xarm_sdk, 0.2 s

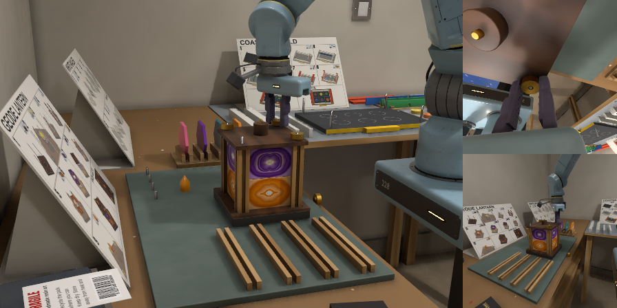R 463 -41 180, -1 0 -100, 53 -85 0, 23. Base. Camera 806 905 406, -25 -92 -29, -97 26 0
arm.set_servo_cartesian([462.6, -40.8, 179.5, -179.8, 0.4, 32.1])
arm.set_gripper_position(277)
base.move(0.0, 0.0, 0.0)

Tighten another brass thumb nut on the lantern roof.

arm.set_servo_cartesian([456.9, -42.6, 179.5, -180.0, 0.0, 2.6])
arm.set_gripper_position(207)
base.move(0.0, 0.1, 0.0)
